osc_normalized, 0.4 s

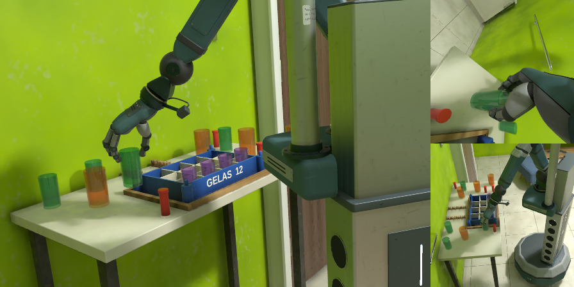R 252 489 159, 42 7 -91, -15 99 1, 43, tips 15 18 125, 22 75 126, 4 76 125. Base. Camera -848 504 411, 96 -19 -22, -22 -97 -8

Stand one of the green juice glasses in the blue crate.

[0.397, -0.397, 0.087, -0.005, 0.011, -0.265, 0.42, 0.000, 0.000, 0.000, 0.000, 0.000, 0.000, 0.000, 0.000, 0.000, 0.000, 0.000, 0.000]
